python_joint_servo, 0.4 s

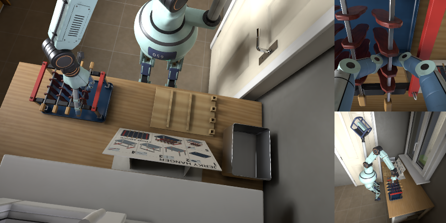R joints 39 30 107 11 41 -110, 374 -291 167, 2 6 -100, 46 89 7, 71, tips 0 -11 147, 7 4 147, -97 56 127. Torso joints 306. Base. Camera 689 14 993, -32 6 -95, -14 99 10
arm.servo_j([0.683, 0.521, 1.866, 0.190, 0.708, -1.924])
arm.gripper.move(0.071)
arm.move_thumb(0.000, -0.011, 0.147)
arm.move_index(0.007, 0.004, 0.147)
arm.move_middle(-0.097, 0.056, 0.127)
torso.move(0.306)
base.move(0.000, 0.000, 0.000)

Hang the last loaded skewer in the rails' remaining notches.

arm.servo_j([0.682, 0.546, 1.865, 0.198, 0.688, -1.930])
arm.gripper.move(0.056)
arm.move_thumb(0.000, -0.008, 0.146)
arm.move_index(0.004, -0.001, 0.145)
arm.move_middle(-0.098, 0.056, 0.126)
